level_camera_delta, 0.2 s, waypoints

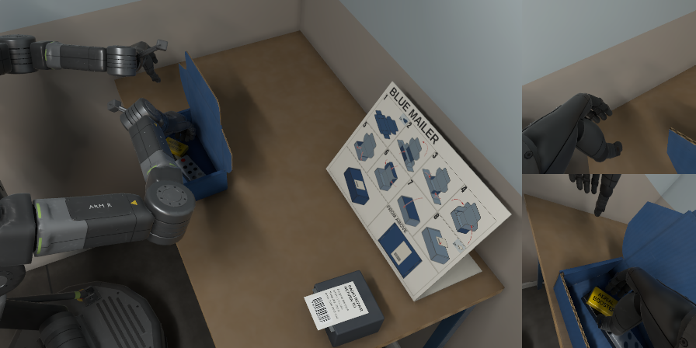R -239 1033 934, -1 100 0, 49 0 87, 47, tips 15 16 124, 21 78 125, 4 78 125, -12 78 122, -28 80 109. L -300 949 1139, 26 92 27, 29 20 -94, 52, tips 15 -13 124, 21 -80 126, 4 -80 125, -13 -80 121, -28 -82 109. Base. Camera 1941, 0 78 62, 100 0 0

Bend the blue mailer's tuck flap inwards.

R497460496500500500499t500500500i501500500m500498500r499499500l500500500 L500500500500500500501t500500500m500500500r500500500l500500500 B500501500
